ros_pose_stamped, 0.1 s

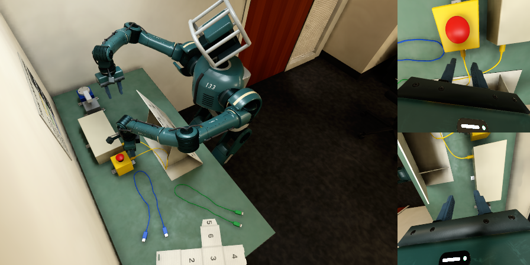R 479 -204 307, 1 5 -100, 100 5 1, 46. L 514 -8 97, 1 0 -100, -37 -93 0, 36. Base. Camera 657 679 1089, -39 -48 -79, -83 56 6
right_pose: {position: {x: 0.4790, y: -0.2044, z: 0.3075}, orientation: {x: -0.690, y: -0.724, z: -0.021, w: 0.016}}
right_gripper: {position: 0.0457}
left_pose: {position: {x: 0.5140, y: -0.0078, z: 0.0974}, orientation: {x: 0.982, y: -0.188, z: 0.004, w: 0.001}}
left_gripper: {position: 0.0356}
base: {forward: 0.0000, left: 0.0000, turn_left: 0.000}

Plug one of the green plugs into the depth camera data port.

right_pose: {position: {x: 0.4617, y: -0.2047, z: 0.3165}, orientation: {x: -0.596, y: -0.802, z: -0.026, w: 0.028}}
left_pose: {position: {x: 0.5084, y: -0.0076, z: 0.1161}, orientation: {x: 0.949, y: -0.315, z: 0.004, w: 0.002}}
